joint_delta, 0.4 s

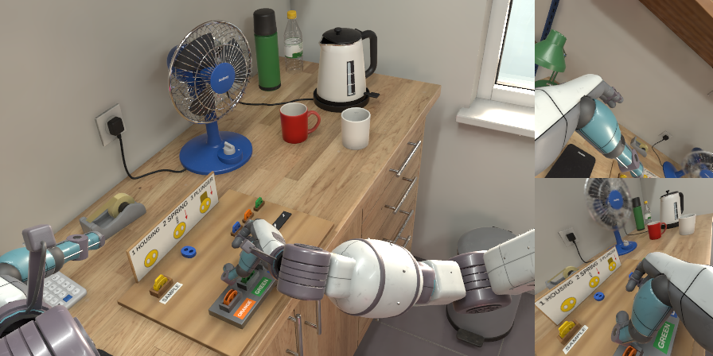R joints 52 16 -35 110 -29 -101 117, 791 -144 72, 74 7 -66, 17 -98 8, 27, tips 24 25 134, 25 91 135, 9 54 93. L joints 75 34 -5 104 60 -76 73, 814 241 456, 31 -87 -37, -94 -34 1, 119, tips 21 13 152, 30 -130 154, 6 -130 154. Torso joints 479. Camera 357 549 873, 35 -72 -60, -92 -38 -8

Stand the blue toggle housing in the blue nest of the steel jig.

R586533531399729556284501t500500500i500500500m500500500 L501500500500500500500500
